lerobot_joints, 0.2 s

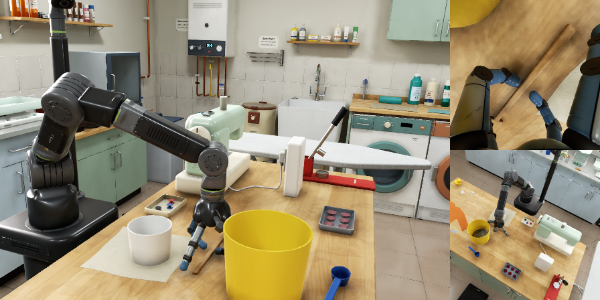R joints 38 40 50 91 147 -65 32, 547 -20 7, 0 0 -100, -98 20 0, 27, tips 0 -21 133, 115 0 129, 0 21 132, -115 0 129. Camera 869 -849 529, -32 91 -27, 94 34 3
{"j1.pos": 37.6, "j2.pos": 40.3, "j3.pos": 49.6, "j4.pos": 90.7, "j5.pos": 146.9, "j6.pos": -64.9, "j7.pos": 31.5, "grip.pos": 18, "thumb_x.pos": 0.0, "thumb_y.pos": -21.3, "thumb_z.pos": 132.6, "index_x.pos": 114.7, "index_y.pos": -0.3, "index_z.pos": 129.0, "middle_x.pos": -0.1, "middle_y.pos": 21.3, "middle_z.pos": 132.2, "ring_x.pos": -115.0, "ring_y.pos": -0.1, "ring_z.pos": 128.7}

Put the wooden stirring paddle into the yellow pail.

{"j1.pos": 37.1, "j2.pos": 41.2, "j3.pos": 48.9, "j4.pos": 91.3, "j5.pos": 146.2, "j6.pos": -63.4, "j7.pos": 32.2, "grip.pos": 18, "thumb_x.pos": 0.0, "thumb_y.pos": -22.1, "thumb_z.pos": 132.9, "index_x.pos": 114.6, "index_y.pos": -0.7, "index_z.pos": 129.2, "middle_x.pos": -0.2, "middle_y.pos": 21.5, "middle_z.pos": 132.2, "ring_x.pos": -115.0, "ring_y.pos": -0.1, "ring_z.pos": 128.7}
